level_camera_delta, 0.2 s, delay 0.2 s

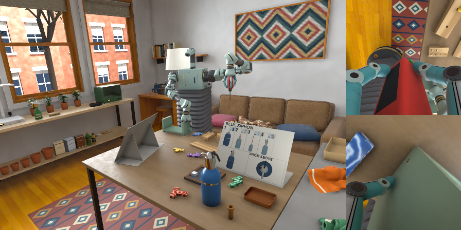R 79 663 1943, -4 100 6, -86 -7 51, 8, tips 0 -22 146, 1 6 144, -8 5 142. L 471 287 1897, 1 100 -2, -13 -2 -99, 38, tips 0 24 144, 18 -21 145, -30 -3 144. Base. Camera 705, -2 26 97, 100 7 0

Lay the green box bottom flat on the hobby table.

R499499500500500500536t499538477i463473436m536479459 L500499499500500500485t500463474i460532460m551516459 B500500500
